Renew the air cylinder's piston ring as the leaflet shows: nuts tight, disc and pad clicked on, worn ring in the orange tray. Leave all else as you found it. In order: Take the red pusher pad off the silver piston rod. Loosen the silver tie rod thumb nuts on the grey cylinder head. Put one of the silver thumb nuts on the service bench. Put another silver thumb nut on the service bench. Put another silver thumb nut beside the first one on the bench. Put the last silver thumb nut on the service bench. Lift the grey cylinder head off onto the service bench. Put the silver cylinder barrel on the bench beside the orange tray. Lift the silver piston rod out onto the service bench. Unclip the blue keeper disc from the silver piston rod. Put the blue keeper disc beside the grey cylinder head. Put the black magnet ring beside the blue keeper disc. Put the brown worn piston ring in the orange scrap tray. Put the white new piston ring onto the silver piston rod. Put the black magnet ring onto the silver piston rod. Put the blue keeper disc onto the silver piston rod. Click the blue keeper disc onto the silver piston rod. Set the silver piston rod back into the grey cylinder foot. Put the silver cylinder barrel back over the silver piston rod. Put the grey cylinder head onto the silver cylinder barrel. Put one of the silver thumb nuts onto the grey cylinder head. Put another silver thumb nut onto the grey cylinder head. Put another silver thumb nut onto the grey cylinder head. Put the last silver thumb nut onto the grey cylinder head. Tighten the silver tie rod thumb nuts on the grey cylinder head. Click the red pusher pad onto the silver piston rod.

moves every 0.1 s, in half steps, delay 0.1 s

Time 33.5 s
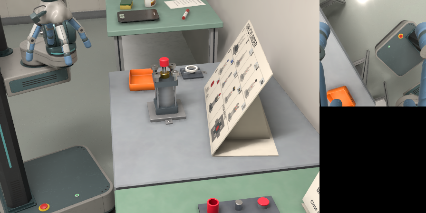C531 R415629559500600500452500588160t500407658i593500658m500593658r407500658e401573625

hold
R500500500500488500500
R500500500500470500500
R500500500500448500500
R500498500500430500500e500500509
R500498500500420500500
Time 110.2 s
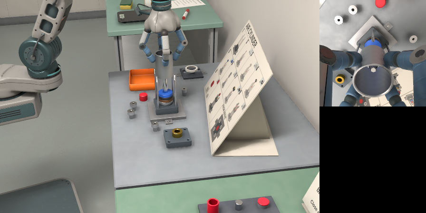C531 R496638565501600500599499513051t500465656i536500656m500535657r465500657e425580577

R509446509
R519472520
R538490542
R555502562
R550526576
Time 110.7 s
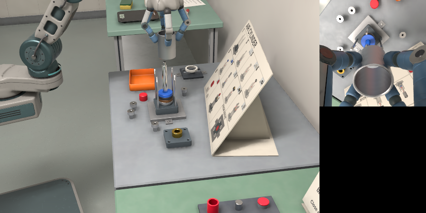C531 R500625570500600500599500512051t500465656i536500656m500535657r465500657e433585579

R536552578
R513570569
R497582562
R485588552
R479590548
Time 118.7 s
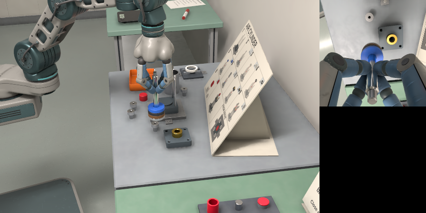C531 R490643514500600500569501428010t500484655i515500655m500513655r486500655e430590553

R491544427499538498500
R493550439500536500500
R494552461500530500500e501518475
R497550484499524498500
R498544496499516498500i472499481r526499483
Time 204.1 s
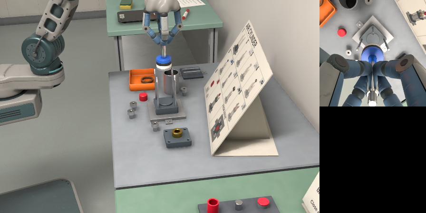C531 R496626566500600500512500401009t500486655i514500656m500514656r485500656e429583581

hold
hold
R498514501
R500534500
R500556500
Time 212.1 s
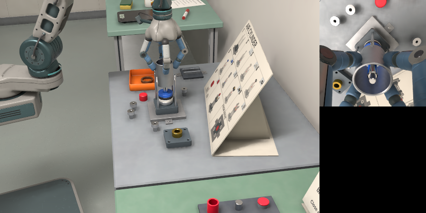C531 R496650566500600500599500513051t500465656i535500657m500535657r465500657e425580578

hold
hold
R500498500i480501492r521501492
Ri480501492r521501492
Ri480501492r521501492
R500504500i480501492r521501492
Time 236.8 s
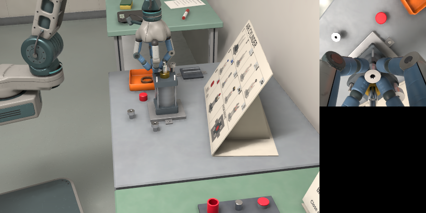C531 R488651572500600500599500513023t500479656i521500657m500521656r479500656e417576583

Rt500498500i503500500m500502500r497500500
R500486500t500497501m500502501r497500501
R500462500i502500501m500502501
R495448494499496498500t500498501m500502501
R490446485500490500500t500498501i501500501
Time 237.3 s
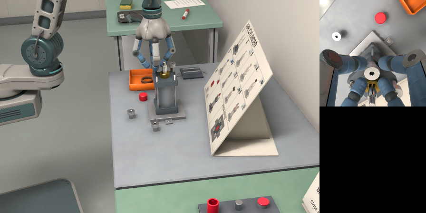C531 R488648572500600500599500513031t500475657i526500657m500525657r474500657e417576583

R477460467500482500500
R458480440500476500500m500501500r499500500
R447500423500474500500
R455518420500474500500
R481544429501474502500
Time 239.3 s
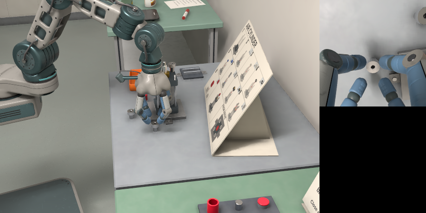C531 R487678536500600500574500567035t500473657i527500658m500527657r473500657e426583561

R502524499
R500524500i499500500
R500520500t500505498i492500497m500493497r507500497
R500514500t500505500i495500500m500495500r504500500
R500508500i495500500
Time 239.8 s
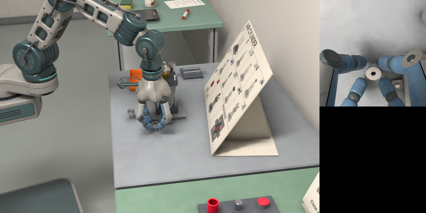C531 R487684536500600500574500567030t500475657i523500657m500524656r476500656e428585561

R500504500t500503501i497500501r501500502
R500502500t500504500i496500500m500497501r503500501
Rt500504500i497500500m500496500r504500500
Rt500502499i497500499m500497499r503500499
Rt500507496i487500494m500488494r512500494
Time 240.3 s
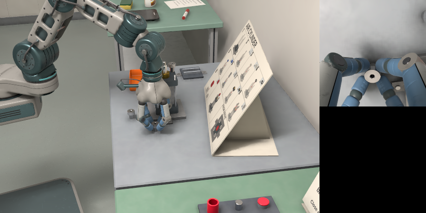C531 R487685536500600500574500567021t500480658i520500658m500521658r479500658e428585560

Rt500513493i479500488m500480489r520500489
R500490500t500509495i484500491m500485492r515500492
R500470500500502500500t500510495i483500490m500483491r517500491
R501444502500510500500t500511495i482500490m500482490r518500491
R501420502500518500500r518500490
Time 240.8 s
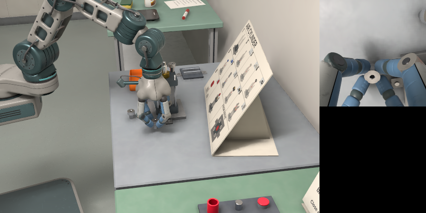C531 R487681536500600500575500566018t500482656i517500656m500519657r480500657e427585561

R512410503500526500500t500512494i480500489m500480489r520500489
R530414508500530500500t500514493i477500487m500478487r522500487
R552426515501530502500t500515491i475500484m500475485r525500485
R569438522501530502500t500516491i474500483m500474484r526500484
R568444534500530500500
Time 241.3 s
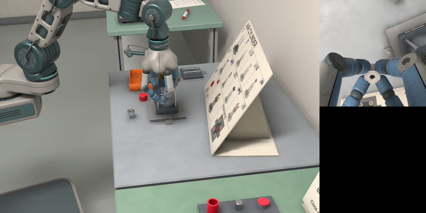C531 R495659538500600500589500546017t500482656i517500656m500519656r481500656e427583564

R555446553500532500500
R531448569500530500500
R512454579500528500500
R500466569500526500500
R496482551500520500500
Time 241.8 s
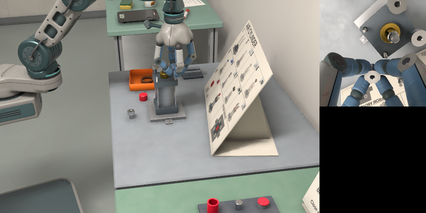C531 R505646554500600500598500520017t500483656i517500656m500519656r481500656e435588571

R497496526500512500500
R500500509
hold
hold
hold
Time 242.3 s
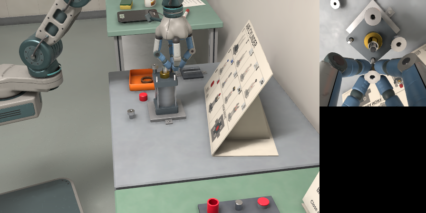C531 R504645559500600500599500513017t500483656i517500656m500519656r481500656e434587575

R497508504
R497516504
R497518504
R499518503
R499520503
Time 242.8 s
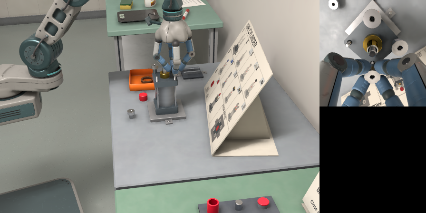C531 R504648560500600500599500513017t500483656i517500656m500519656r481500656e433586576

R499520503t500512494i480500488m500480488r520500489
R498514501t500504498i493500497m500493497r507500497
Rt500499500i501500500m500501500r499500500
R499502503t500497500i503500500m500503500r497500500
Rt500495500i505500500m500504500r496500500
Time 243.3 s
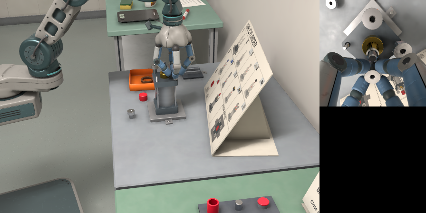C531 R504651560500600500599500513020t500481656i519500657m500520657r479500657e433586576

hold
R500500500t500498500i503500500r498500500
hold
R500486500
R499464498t500498500i503500500m500502500r499500500
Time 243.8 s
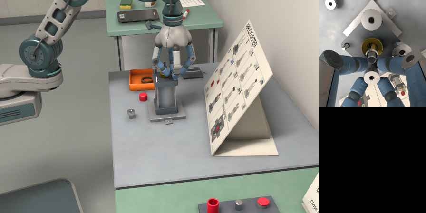C531 R504651560500600500599500513027t500477656i523500657m500524657r476500657e433586576

R499438498500496500500t500497501r498500500
R499416498500488500500i503500501m500503501r498500501
R488420499500482500500t500498501i502500501
R468446498500478500500
R444482494501476502500
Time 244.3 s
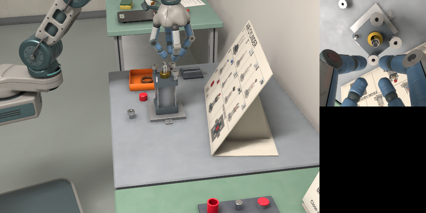C531 R502634560501600500598499522033t500474657i526500657m500526657r473500657e434587575

R422518491501476502500i501500500
R411544490500478500500
R408554493500478500500
R410560493501478502500
R416568492499478503500
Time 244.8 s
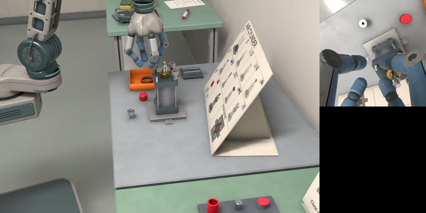C531 R481642558501600500591499542034t500474657i527500657m500527658r473500658e413575576

R430578494499478503500t500499500
R450590498501476502500
R470600499501476502500e497502484
R487602500500478500500
R496590500500482500500
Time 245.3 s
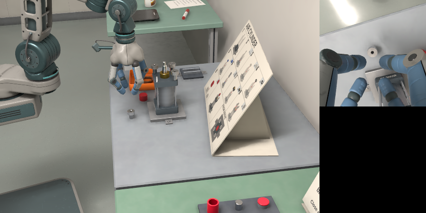C531 R467665557500600500579500561034t500473657i527500657m500527658r473500658e402573576

R500568500500488500500
R500542500500492500500
hold
R500502500
hold
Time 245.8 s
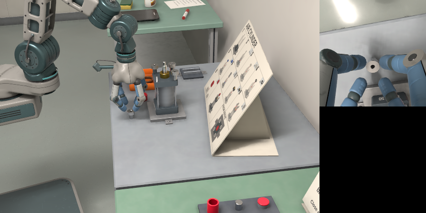C531 R467678557500600500574500567035t500473657i527500657m500527658r473500658e408574573

hold
R500510500
R500520500
R500524500
R500524500m500499500r501500500
R500520500t500504499i492500497m500492497r508500497
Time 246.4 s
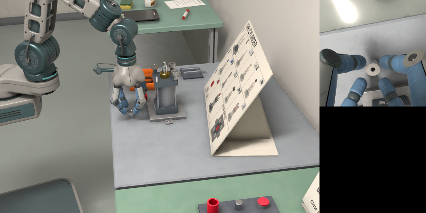C531 R467681557500600500574500567035t500473657i527500657m500527658r473500658e410575572

R500514500t500504500i495500500m500495500r505500500
R498508501t500506500m500496500r504500500
R500504500t500503501i498500501m500498501r502500501
R500502500t500504501i497500501m500496501r504500501
Rt500499500i499500500m500499500r501500500
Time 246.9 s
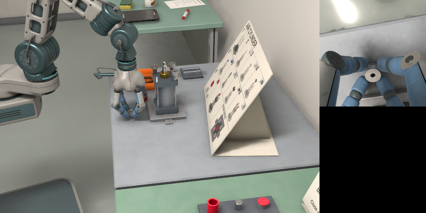C531 R467685557500600500574500567024t500478657i522500657m500521657r479500657e412576572

Rt500507497i489500495m500489495r510500495
Rt500513492i479500488m500479488r520500488
Rt500518490i473500483m500473483r527500483
R500486500500502500500i473500484m500474484
R500464500500504500500m500474484
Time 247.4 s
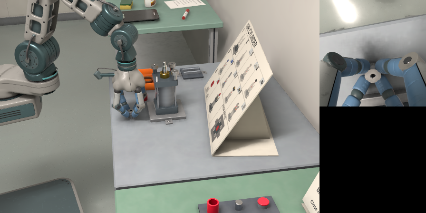C531 R467685557500600500574500567017t500482656i519500656m500518656r482500656e412576572

R500438500499512498500
R500412500500524500500
R505398502500532500500
R514398502500534500500
R530406501501536502500
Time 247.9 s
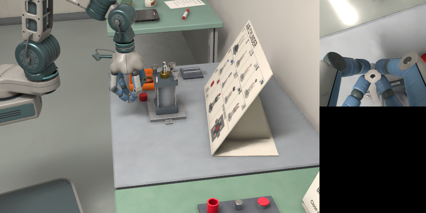C531 R467667557501600500584499555017t500482655i518500656m500518656r482500656e403573575

R550416502501538502500
R570434502501538502500
R586448503501536502500
R580466504500530500500
R559486503500524500500
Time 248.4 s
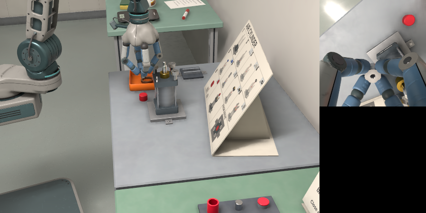C531 R481646557500600500597500524017t500482655i518500656m500518656r482500656e412575576

R532498502500514500500
R513502500499506498500
hold
hold
hold
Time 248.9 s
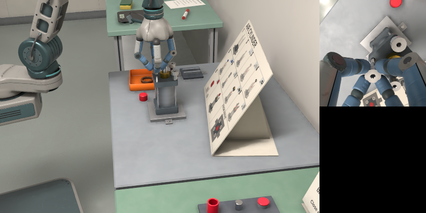C531 R490645557500600500599500512017t500482655i518500656m500518656r482500656e420578576

R503506501
R503514501
R502520499
R500520500
R500520500
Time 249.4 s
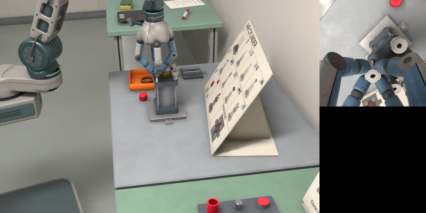C531 R490647557500600500599500513017t500482655i518500656m500518656r482500656e420578576

R500518500t500512494i480500489m500480488r520500489
R500512500t500504498i493500497m500493497r507500497
R500506500t500499500i501500500m500501500r499500500
Rt500497500i503500500m500503500r497500500
R501502502t500496500i504500500m500504500r496500500
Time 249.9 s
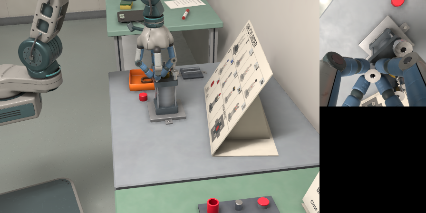C531 R490651557500600500599500513019t500480656i519500656m500519656r481500656e420578576

hold
hold
Ri502500500m500503500r497500500
R500488500t500498501i503500501m500504501r497500501
R500468500t500497501i503500501r497500501
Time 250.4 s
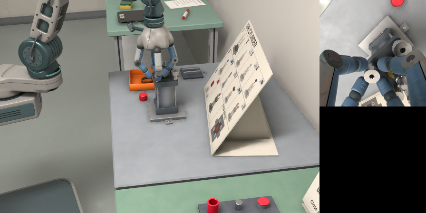C531 R490651558500600500599500513027t500476656i523500656m500523656r477500656e420578576

R499458498500502500500t500495501i505500501m500505501r495500501
R499466498500506500500
R499474498501512502500t500493500i507500500m500507500r492500500
R500478500501516502500t500495500r494500500
R500480500500516500500t500492500i508500500m500508500r492500500
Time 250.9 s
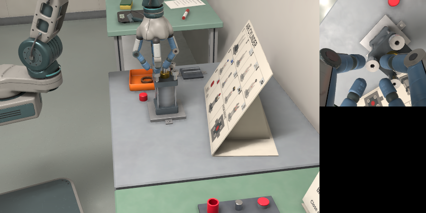C531 R490643557500600500600500508039t500471657i529500657m500529658r471500658e420578576

R500480500500516500500
R501480502500518500500t500492500i508500500m500508500r492500500
R502484504500518500500
R505486506500518500500t500493500i508500500m500508500r492500500
R506488508500518500500
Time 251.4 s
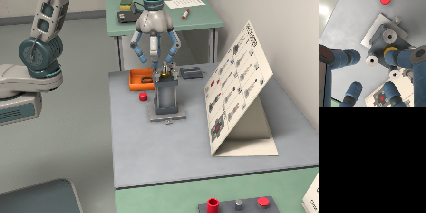C531 R490638558500600500600500492060t500460657i539500657m500539657r461500658e420578577

R507492510500516500500t500493500i508500500m500508500r492500500
R508494512500516500500
R509496514500518500500t500493500i508500500m500508500r492500500
R511498514500518500500r495500500
R512500516500516500500t500492500i508500500m500508500r492500500
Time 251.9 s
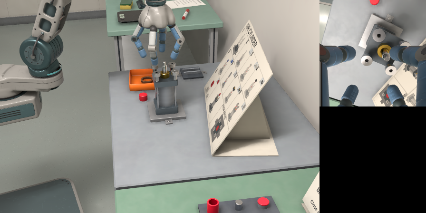C531 R492636560500600500597500476078t500451657i548500657m500548658r451500658e423579578

R511504517500518500500
R510506515500520500500t500492500i508500500m500508500r492500500
R511510513500520500500
R509514509500522500500t500493500i508500500m500508500r492500500e523510529
R506520508500524500500e532518549
